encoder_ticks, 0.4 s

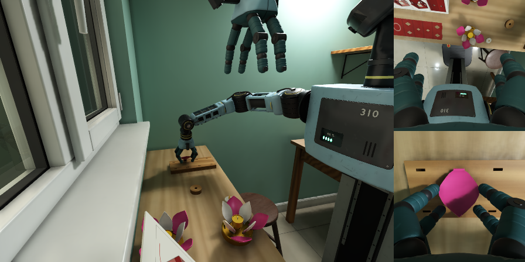R joints 72 80 -88 80 -103 74 8, 431 -577 58, -1 -20 -98, -100 7 0, 53, tips 19 -35 131, 19 34 131, -19 30 131, -19 -30 130. L joints 155 -11 -134 47 -11 107 -47, 411 -29 512, 0 0 -100, 0 -100 0, 112, tips 19 66 131, 19 -66 131, -19 -66 131, -19 66 131. Torso joints 656. Base. Camera 631 314 498, -27 -92 -30, -96 29 -3
2864,2962,1044,2962,880,2895,2133,53,19,-35,131,19,34,131,-19,30,131,-19,-30,130,3813,1921,526,2586,1923,3268,1514,112,19,66,131,19,-66,131,-19,-66,131,-19,66,131,656,0,0,2048

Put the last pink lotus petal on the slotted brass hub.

2923,2969,1100,3051,873,3049,2291,38,19,-32,131,19,30,130,-19,30,131,-19,-30,130,3812,1921,526,2585,1923,3268,1514,112,19,66,131,19,-66,131,-19,-66,131,-19,66,131,656,0,0,2048
